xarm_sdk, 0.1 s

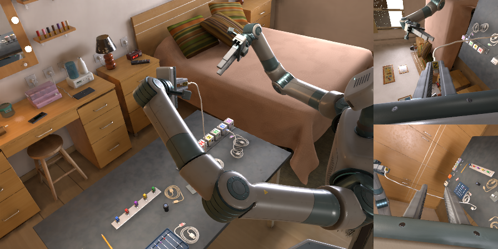R 626 -273 631, 37 86 -35, 19 -44 -88, 40. L 655 68 753, 3 -90 -43, -10 42 -90, 15. Camera 258 897 1292, 35 -71 -62, -93 -36 -11
right.set_servo_cartesian([626.5, -272.9, 630.6, -111.5, -18.8, -16.0])
right.set_gripper_position(264)
left.set_servo_cartesian([654.7, 68.1, 752.8, -115.5, -4.7, -176.0])
left.set_gripper_position(98)

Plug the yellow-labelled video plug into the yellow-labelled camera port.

right.set_servo_cartesian([626.0, -239.4, 697.4, -100.7, -17.4, -13.9])
left.set_servo_cartesian([652.8, 40.7, 816.2, -109.6, 2.7, -180.4])
left.set_gripper_position(0)
